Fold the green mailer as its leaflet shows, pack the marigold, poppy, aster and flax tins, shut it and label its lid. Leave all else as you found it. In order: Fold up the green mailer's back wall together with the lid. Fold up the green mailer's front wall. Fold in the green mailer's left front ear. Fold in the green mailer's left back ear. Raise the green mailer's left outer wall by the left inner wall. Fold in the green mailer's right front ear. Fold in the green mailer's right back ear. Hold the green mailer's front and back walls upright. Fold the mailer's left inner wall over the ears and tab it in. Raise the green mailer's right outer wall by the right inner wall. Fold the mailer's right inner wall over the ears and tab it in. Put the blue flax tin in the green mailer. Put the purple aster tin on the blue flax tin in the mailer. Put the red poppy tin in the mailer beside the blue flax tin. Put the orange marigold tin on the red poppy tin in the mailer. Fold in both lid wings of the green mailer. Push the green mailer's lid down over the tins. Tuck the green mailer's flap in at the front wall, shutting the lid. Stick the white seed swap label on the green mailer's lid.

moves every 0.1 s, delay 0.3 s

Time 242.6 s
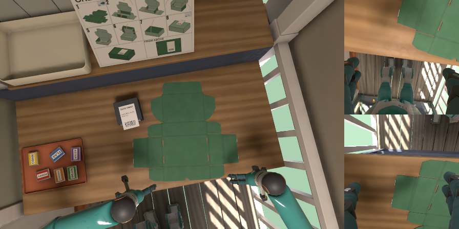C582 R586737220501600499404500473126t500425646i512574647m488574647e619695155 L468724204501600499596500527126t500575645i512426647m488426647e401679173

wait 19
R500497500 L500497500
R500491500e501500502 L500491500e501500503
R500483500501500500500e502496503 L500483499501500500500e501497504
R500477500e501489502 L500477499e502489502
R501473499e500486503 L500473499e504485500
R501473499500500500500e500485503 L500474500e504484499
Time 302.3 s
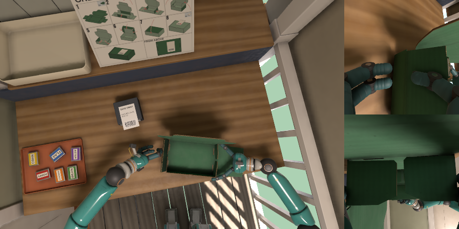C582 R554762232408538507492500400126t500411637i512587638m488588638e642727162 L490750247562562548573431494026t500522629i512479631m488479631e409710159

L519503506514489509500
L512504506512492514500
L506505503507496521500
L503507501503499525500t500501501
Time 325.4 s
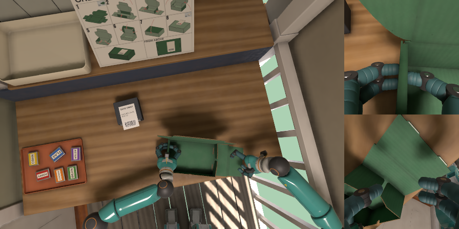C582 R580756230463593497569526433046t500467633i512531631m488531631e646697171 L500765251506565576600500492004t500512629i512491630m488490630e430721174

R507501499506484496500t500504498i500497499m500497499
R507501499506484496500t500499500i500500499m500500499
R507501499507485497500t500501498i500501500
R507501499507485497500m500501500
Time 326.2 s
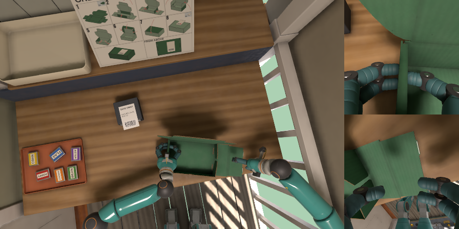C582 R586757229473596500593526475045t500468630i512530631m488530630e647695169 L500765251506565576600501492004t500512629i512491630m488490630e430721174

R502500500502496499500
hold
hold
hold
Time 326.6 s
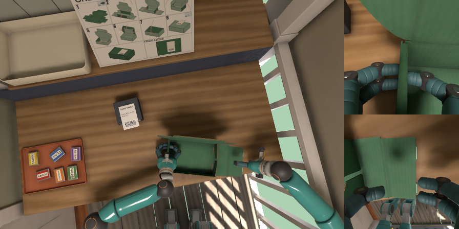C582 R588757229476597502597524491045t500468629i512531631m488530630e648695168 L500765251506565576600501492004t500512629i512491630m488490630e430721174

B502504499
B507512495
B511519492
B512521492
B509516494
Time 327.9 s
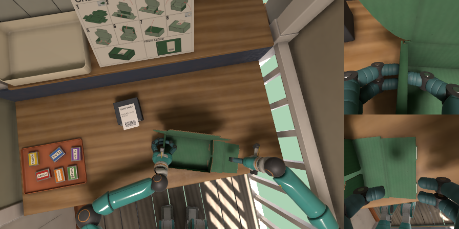C582 R583757233476597503596524488045t500468629i512531631m488530630e641695171 L495765257507565576599500490004t500512629i512491630m488491630e423721181

R500518502 L500500500501503508500
R500522502500499500500 L500500500501502506500
R500521502 L500500500500501503500
R500521501 Lt500488493i500511493m500510494
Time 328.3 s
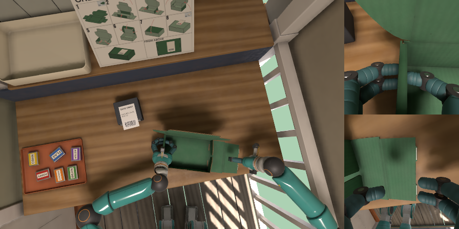C582 R583762233476597503596524489045t500468629i512531631m488530630e641697171 L495765257505565576599507487005t500512629i512490630m488491630e424720182

R500520502
R496513502
R491504501
R489499502
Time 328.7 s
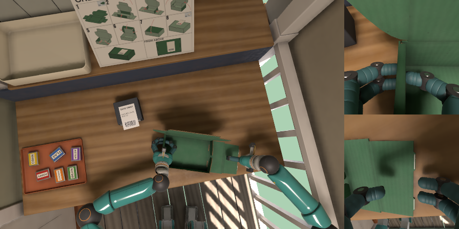C582 R583770234476597502596524489045t500468629i512531631m488530630e639701172 L495764257505565576599508487005t500512629i512490630m488491630e424720182

R490498501
R493494501
R494489500
R493482501i500497499
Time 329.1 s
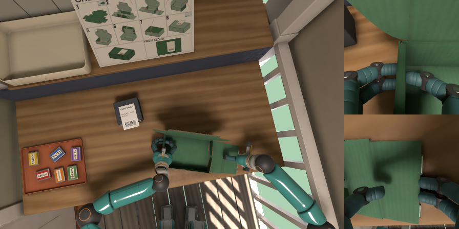C582 R579771234476597503597524489047t500468629i512532631m488532631e637702173 L495765257504565576599508487005t500512629i512490631m488491630e424720182

R490476501500499501500i500496499m500496499
R484472502i500495499
R480474502i500494499m500495499
R484484501
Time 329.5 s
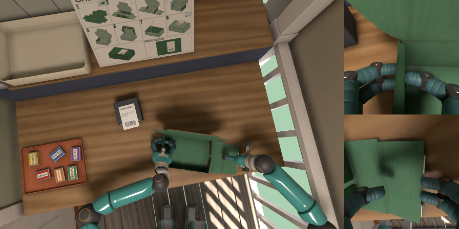C582 R576763235476597502597524489048t500468629i512534631m488534631e637699174 L494764257504565576599509487005t500511629i512489631m488490630e424719182

R494496500i500492498m500499500
R511510498i500494499m500501501 L503500499
R525519498i500500501
R525522498i500502501m500501500
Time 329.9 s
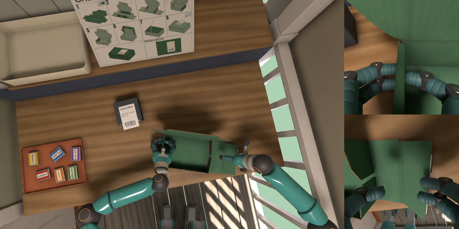C582 R572757235476597502597524490044t500468629i512530630m488529630e635697177 L495765257505565576599508487005t500512629i512489631m488491630e424720182

R518521498
R510519499
R502517500i500501500
R492511501
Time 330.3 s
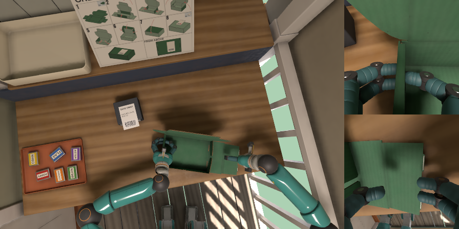C582 R581766234475597502596525490045t500468629i512529631m488530631e639700172 L495764257505565576599508487005t500512629i512489631m488491630e424720182

R485503502
R482499502
R481496502501500500500 Lt500489494i500512492
R480481502503500500500
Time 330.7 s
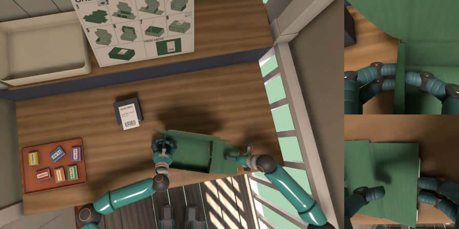C582 R578771235476597502597524490048t500468629i512533631m488532631e637703173 L494764257504565576599509487004t500511629i512489631m488490630e424719182

R477465502505499501500i500493499m500494500
R471459502506499501500i500490498m500491499
R466464503507499500500i500489498m500490499e491483511
R462470503507500500500i500491498m500491499
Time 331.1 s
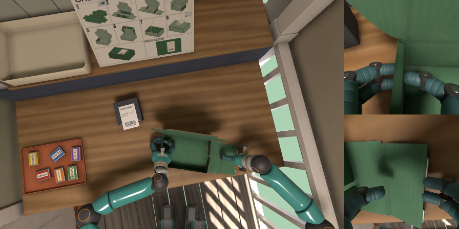C582 R572760235477597507597524491051t500468629i512536631m488536631e636700175 L493764258504565576599509488004t500510629i512488631m488489630e423719182

R460474504507500500500i500494499
R457481504507500500500
R455488504508500500500m500498500
R454497504507500499500i500502500m500499500
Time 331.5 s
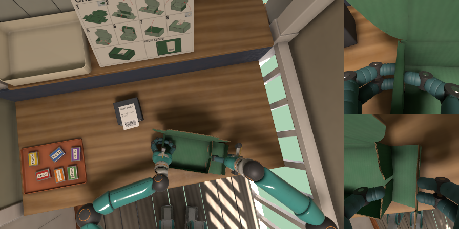C582 R558749237478596516597524493043t500468629i512528630m488528630e630694181 L495765257505565576599508487004t500510629i512488631m488489630e424720182

R457502504506500499500i500504501m500500501
R473503503504500500500i500504501
R493499501i500503501m500501501
R513484499500500501500
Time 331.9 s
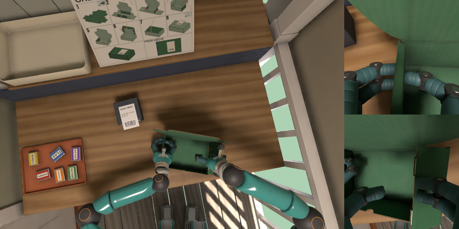C582 R538746239479594526597523496043t500468629i512528630m488528630e617695189 L495765257505565576599508487004t500511629i512489631m488489630e424720182

R527471497498500501500m500502500
R535471497499500501500m500502500
R539479497500501502500m500502500
R544491498501502504500m500501500
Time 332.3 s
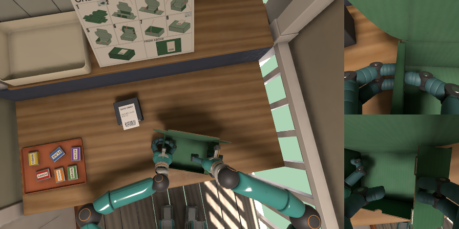C582 R542740239478594526597524496044t500468629i512530631m488529631e620691187 L495764257505565576599508487004t500511629i512489630m488490630e424719182

R548502499501502505500
R549507499501502505500
R549507499502503505500
R548510499502503506500
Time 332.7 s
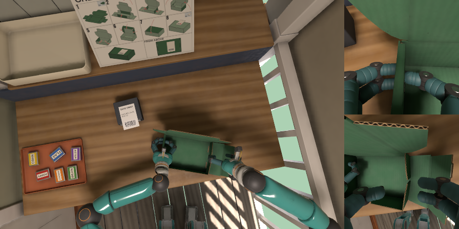C582 R563736238473592528595530493045t500468629i512530631m488530631e636689177 L495764257505565576599508487004t500511629i512489630m488490630e424720182

R546515500503503508500e527497463
R538526501506503513500
R528534501508503516500
R516524501505502510500
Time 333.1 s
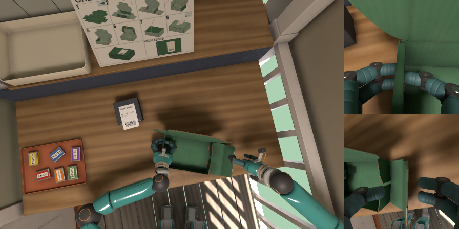C582 R583741238464587533591541491045t500468629i512530631m488530631e649689161 L495764257505565576599508487004t500511629i512489630m488490630e424720182

R506507501502501503500
hold
hold
hold
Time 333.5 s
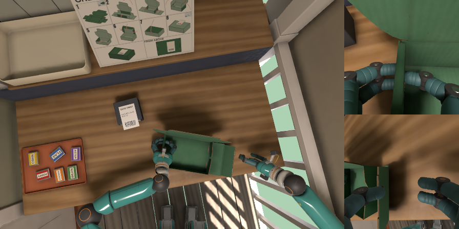C582 R589749238454580539584553491045t500468629i512530631m488530631e654692152 L495764257505565576599508487004t500511629i512489630m488490630e424720182

hold
R500501500 L500501500
L501501500
hold
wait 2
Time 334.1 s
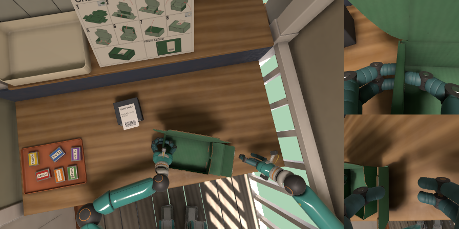C582 R589749238454580539584553491045t500468629i512530631m488530631e654692152 L495765257505565576599508487004t500511629i512489630m488490630e424720182

R490522494500503504500t500507500i500495500m500495500
R480541489501505508500
R473526494504505509500i500495500m500495500
R470498504507505508500t500503500i500495500m500495500
R469485508508506506500
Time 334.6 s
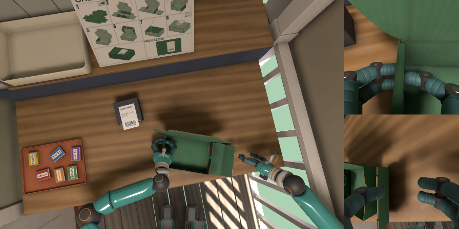C582 R584758236451577541581558488037t500473629i512527631m488527631e654696151 L495765257505565576599508487005t500511629i512489630m488490630e424720183

R470483509509506505500t500502500
R469484510509507504500t500499500
R468488511508508502500t500502498i500496498m500496498
R468493512509509499500t500506497i500493498m500493498
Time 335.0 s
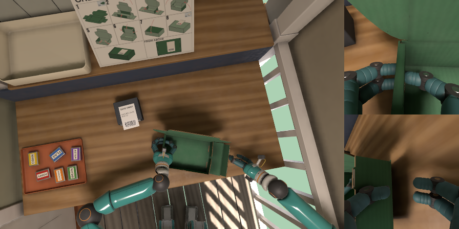C582 R573755238448568552574566489030t500476629i512523631m488523631e652701154 L495765257505565576599508487004t500511629i512489630m488490630e424720183

R469497513510510496500t500500501i500500501m500500501
R473501513512511490500i500503501m500503501
R478503512512512485500m500504501
R486506508506508481500m500504502
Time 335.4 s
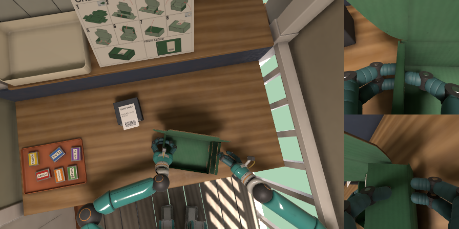C582 R557751244456558568573568489021t500480627i512518629m488518629e644716160 L495765257505565576599508487004t500511629i512489630m488490630e424720183

R494507504500503478500m500505503e477495526
R498507501497501477500m500502501
R498509500496500477500 L500500500
R497512500495500477500m500499500
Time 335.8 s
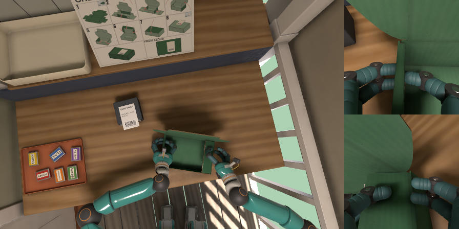C582 R551752248480559578587547487028t500477630i512522630m488522631e631723171 L495765257505565576599508487004t500511629i512489630m488490630e424720183

R497516500495500477500
R498521500493500478500t500501500
R498525500490500480500
R499528500485500486500
